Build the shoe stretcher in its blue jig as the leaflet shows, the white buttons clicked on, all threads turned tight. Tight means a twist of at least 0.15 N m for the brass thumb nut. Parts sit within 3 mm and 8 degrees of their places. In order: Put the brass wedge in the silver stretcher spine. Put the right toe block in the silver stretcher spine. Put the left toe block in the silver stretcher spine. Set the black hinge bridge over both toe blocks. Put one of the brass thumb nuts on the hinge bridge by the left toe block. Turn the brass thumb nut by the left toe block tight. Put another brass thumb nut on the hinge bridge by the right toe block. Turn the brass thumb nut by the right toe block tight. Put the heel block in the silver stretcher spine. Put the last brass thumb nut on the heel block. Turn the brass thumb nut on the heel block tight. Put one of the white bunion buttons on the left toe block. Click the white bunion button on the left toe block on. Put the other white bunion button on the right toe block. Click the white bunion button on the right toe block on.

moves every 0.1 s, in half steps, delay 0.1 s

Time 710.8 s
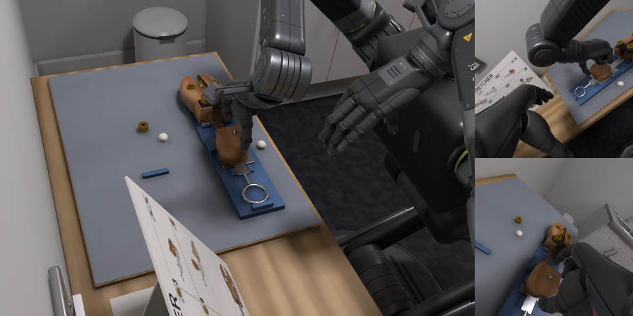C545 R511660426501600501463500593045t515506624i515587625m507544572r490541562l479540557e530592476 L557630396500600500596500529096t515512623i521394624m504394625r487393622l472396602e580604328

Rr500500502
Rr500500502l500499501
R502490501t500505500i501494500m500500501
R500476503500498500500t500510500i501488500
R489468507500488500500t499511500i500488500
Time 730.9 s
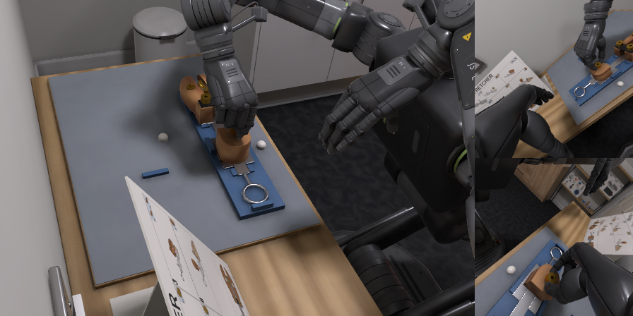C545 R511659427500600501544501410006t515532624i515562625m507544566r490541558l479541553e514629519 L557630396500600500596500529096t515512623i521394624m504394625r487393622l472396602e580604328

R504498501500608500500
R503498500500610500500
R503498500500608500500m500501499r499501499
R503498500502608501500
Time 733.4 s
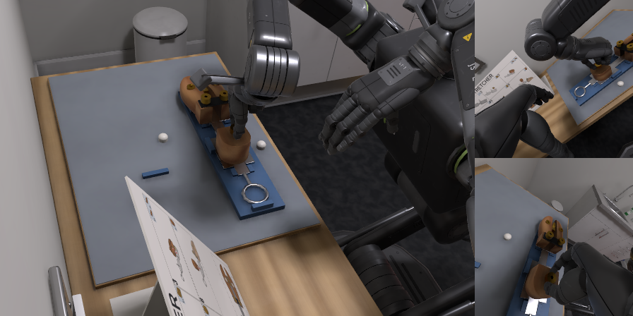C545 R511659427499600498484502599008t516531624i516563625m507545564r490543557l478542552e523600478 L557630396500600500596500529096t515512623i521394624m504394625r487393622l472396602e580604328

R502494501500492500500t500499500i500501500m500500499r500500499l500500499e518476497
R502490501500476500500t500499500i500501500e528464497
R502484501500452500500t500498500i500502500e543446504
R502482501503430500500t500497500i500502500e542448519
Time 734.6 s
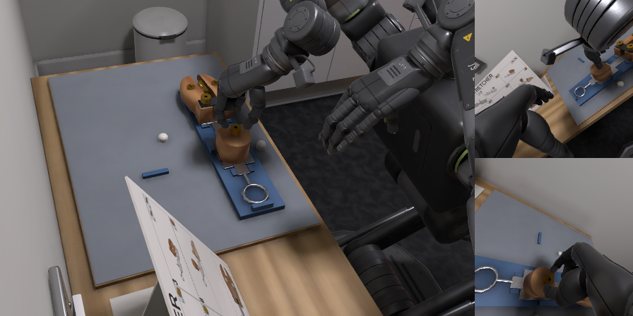C545 R511656426500600500400500490013t515527624i515567626m506543573r490540563l478539557e527594504 L557630396500600500596500529096t515512623i521394624m504394625r487393622l472396602e580604328

R500498503500378500500r500500502l501500502
R502498501498384499500r500500502
R500498500498388499500
R500498500498392499500e473590532
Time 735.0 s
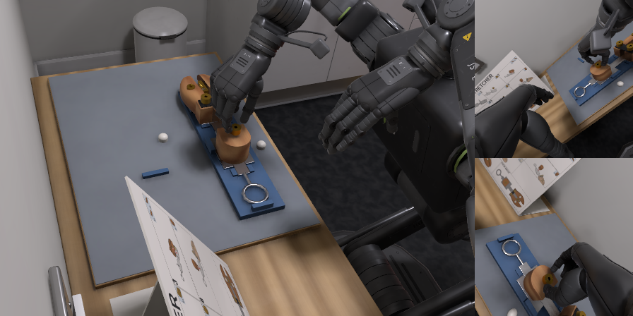C545 R511656427500600501436501423013t515527624i515567626m506543574r490540565l479539559e524608523 L557630396500600500596500529096t515512623i521394624m504394625r487393622l472396602e580604328

R500498500498392499500e467594509
R502500501498390499500
R502500501498386499500
R503498500500380500500
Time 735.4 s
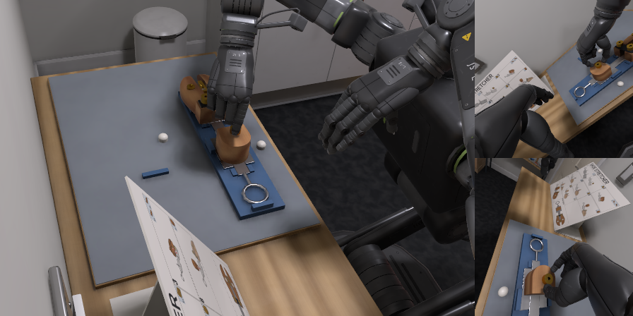C545 R511656427500600500501500400013t515527624i515567626m506543574r490541566l479539560e519624526 L557630396500600500596500529096t515512623i521394624m504394625r487393622l472396602e580604328

R501498498500378500500e461536419
R501500498500376500500
R503502500500376500500e470516395
R503506500500378500500
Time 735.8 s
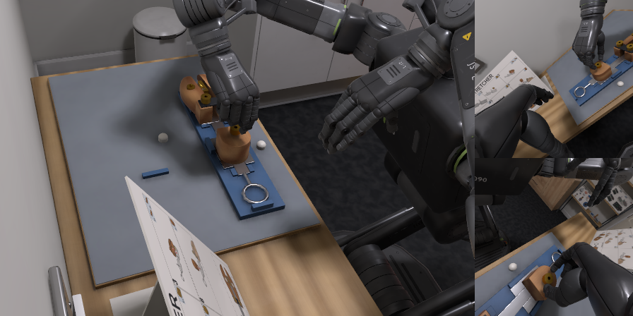C545 R511656427500600499572500430013t515527624i515567626m506543574r490541566l479539560e512632513 L557630396500600500596500529096t515512623i521394624m504394625r487393622l472396602e580604328

R503508500502382501500e485502389
R503510500502400501500e494490412
R503510500502420501500e501474433
R502506501502450501500e503472461
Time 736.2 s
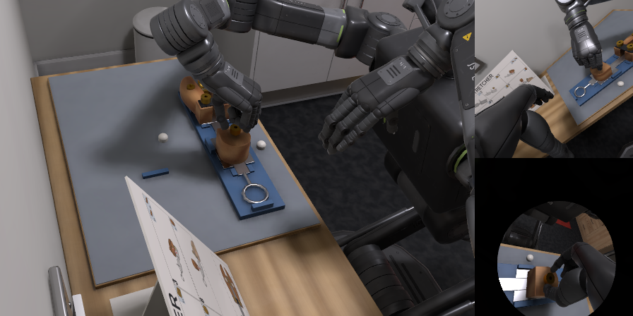C545 R511658427501600499600499494013t515527624i515567626m506543574r490541566l479539560e509633494 L557630396500600500596500529096t515512623i521394624m504394625r487393622l472396602e580603328

R502502501
hold
hold
Rt500503500i500495500
Rt500504500
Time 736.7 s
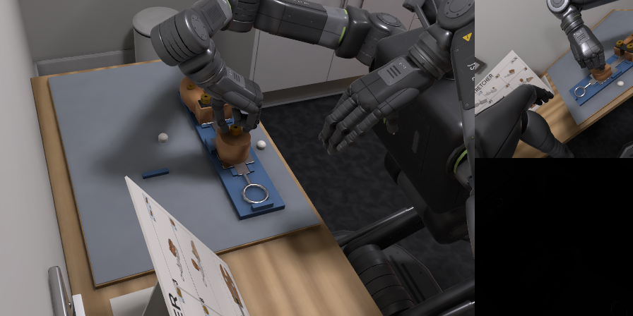C545 R511658427501600499600500510013t515527624i515567626m506543574r490541566l479539560e509630490 L557630396500600500596500529096t515512623i521394624m504394625r487393622l472396602e580604328

Rt500504500i500494500
R503498503t500504500
R503498503500506500500t500502499i500495498
R502498501500520500500t500507498i501492497m500500498r500500498l500501498
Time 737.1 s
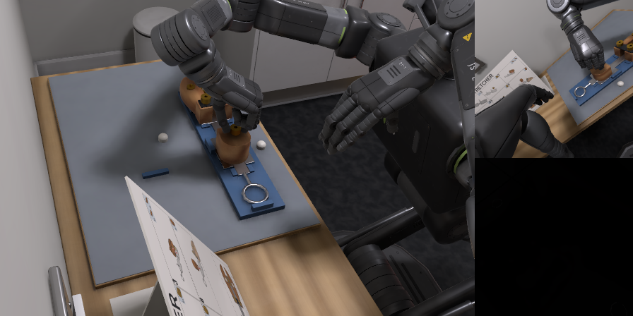C545 R511658427500600500600500510008t515530625i515563626m506543574r490541566l479539560e509630490 L557630396500600500596500529096t515512623i521394624m504394625r487393622l472396602e580604328

R502498501500542500500t501511496i502488496m500500497r500500497l500500497
R500498503500568500500i502489497m500500497r500500497l501500497
R500498503500588500500t502511497m500500497r500500497l501500497
R500498503500600500500m500500497r500500497
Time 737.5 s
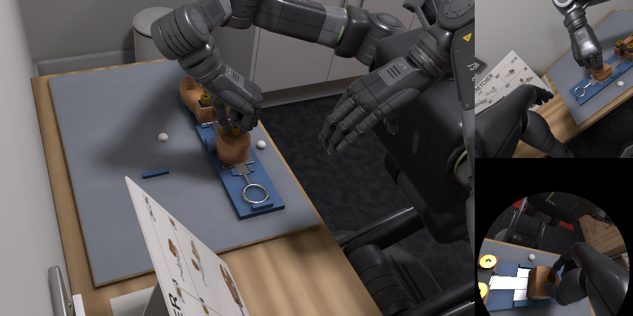C545 R511659427500600500599500486007t515531624i516562625m506543571r490540563l479539557e509630496 L557630396500600500596500529096t515512623i521394624m504394625r487393622l472396602e580604328

R502498501500606500500m500500497l500500498
R502498501500608500500m500500497r500501497l500500498
R503498503500610500500
R503496503499610502500m500500497r500501497l500501498
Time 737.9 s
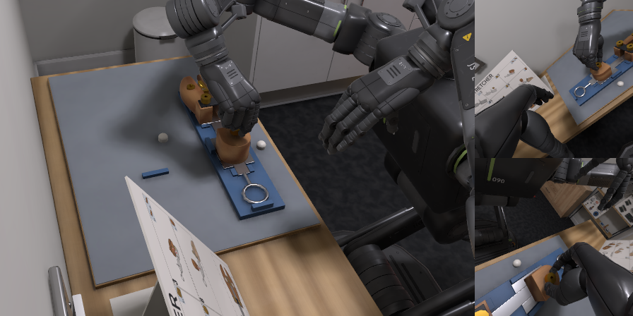C545 R511659427500600501569501427007t515531624i516562625m507544567r490541560l479539554e512631512 L557630396500600500596500529096t515512623i521394624m504394625r487393622l472396602e580604328

R502498501499610502500
R502498501500610500500
R503498503500610500500m500501498r500501499l500501499
R503498503500610500500
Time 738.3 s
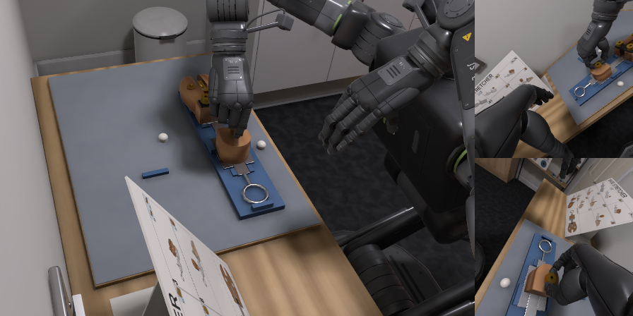C545 R511659427500600501505501400006t515531624i516562626m507544565r490541557l478540552e518625525 L557630396500600500596500529096t515512623i521394624m504394625r487393622l472396602e580604328

R503496500499610502500
R503498500502608501500
R503496500502610501500
R503498500502610501500
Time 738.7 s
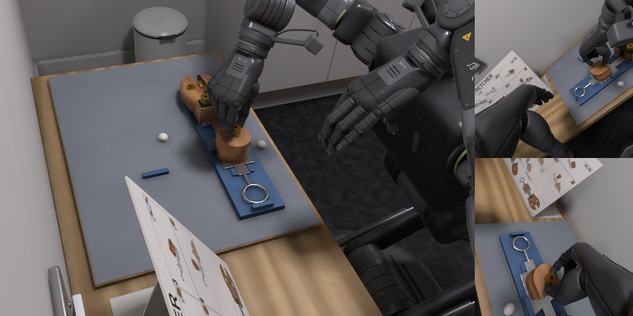C545 R511659427501600500439501421007t515532624i516562626m507545563r490542556l478541551e521615525 L557630396500600500596500529096t515512623i521394624m504394625r487393622l472396602e580604328

R503496500502610501500
R503498500502610501500
R503496500500612500500
R503496500500610500500
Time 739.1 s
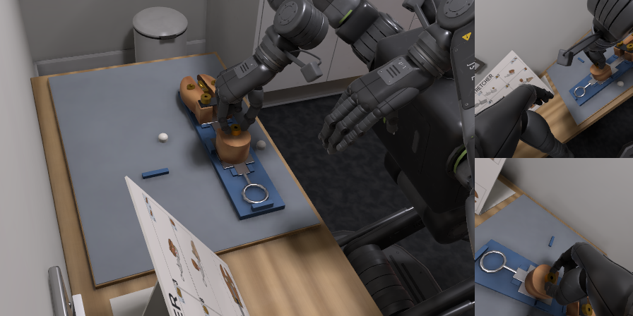C545 R511659427502600499402502480007t515532624i516562626m507545563r490542556l478541551e522604510 L557630396500600500596500529096t515512623i521394624m504394625r487393622l472396602e580604328

R502496501502610501500
R502498501502610501500t503509497i501488496r499501499l500501500
R503498500502610501500
R503496500502608501500
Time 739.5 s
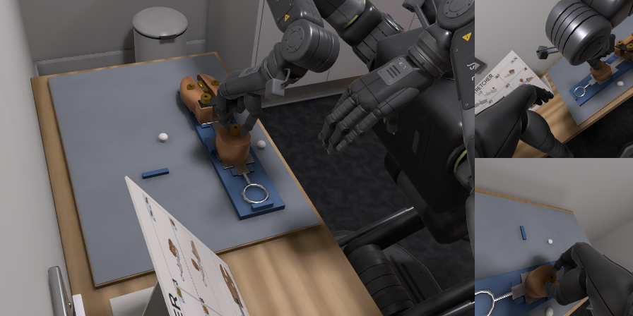C545 R511659427501600498413502548007t515531624i516562625m507545563r490543556l478541551e523599493 L557630396500600500596500529096t515512623i521394624m504394625r487393622l472396602e580604328

R503496500503602500500
R503496500501592498500
R502496501500574500500
R502496501500552500500
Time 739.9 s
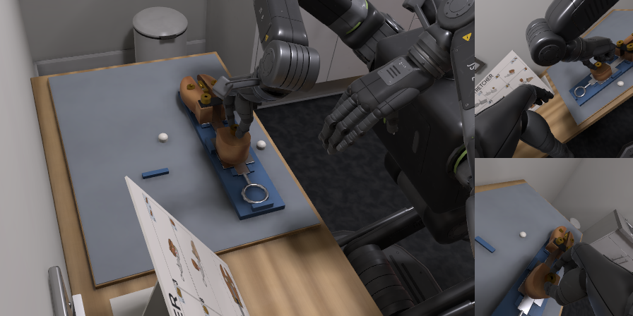C545 R511659427499600498461501592007t516531624i515562625m507545563r489543556l478542551e523599480 L557630396500600500596500529096t515512623i521394624m504394625r487393622l472396602e580604328

R502496501500528500500
R502496501500512500500
hold
hold
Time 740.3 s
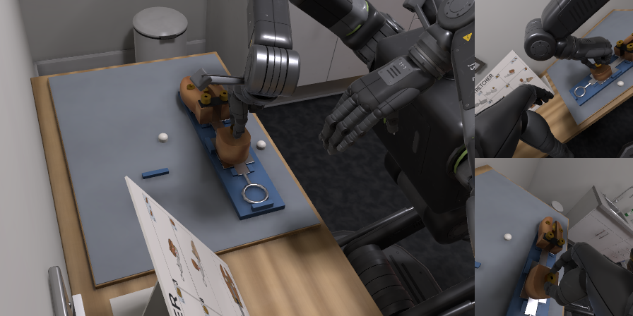C545 R511659427499600498484501599007t516531624i515562625m507545563r489543556l478542551e523600478 L557630396500600500596500529096t515512623i521394624m504394625r487393622l472396602e580604328

Rt501506499i501493498e512484495
R502496501500498500500t500502500i500498500e519476492
R501492498500482500500t500499500i500501500e528464494
R503488500500462500500t500499500i500501500e536456501
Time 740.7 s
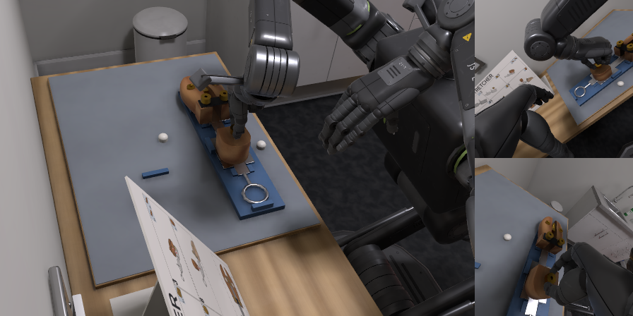C545 R511659427499600499484501599008t516531624i515562626m507545563r489543556l478542551e525597477 L557630396500600500596500529096t515512623i521394624m504394625r487393622l472396602e580604328

R502482501500438500500t500498500i500501500e545444514
R503484503503418500500i500501500e535456534
R500488503502396501500e514476558
R502494501502382501500t500499500i500502499m500500502r500498502l500499502e491502580
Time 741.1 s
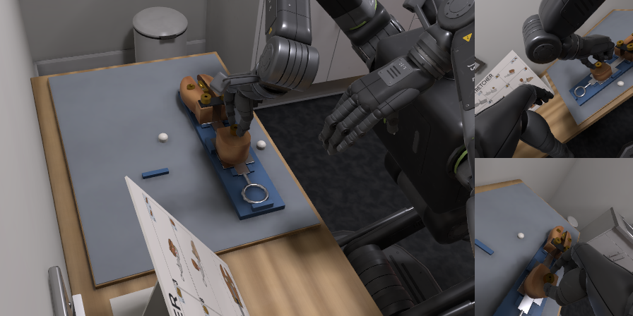C545 R511656426500600499451501587011t516529624i515565626m507545563r489543556l478542551e532588480 L557630396500600500596500529096t515512623i521394624m504394625r487393622l472396602e580604328

R500498503500378500500t500499500m500500504r500499504l500499503
R500498503502376501500t500499500i500501500m500497506r501497504l501498505
R500498503500376500500t500499500m500499507r500499505l501499503
R502496501500376500500r500500504
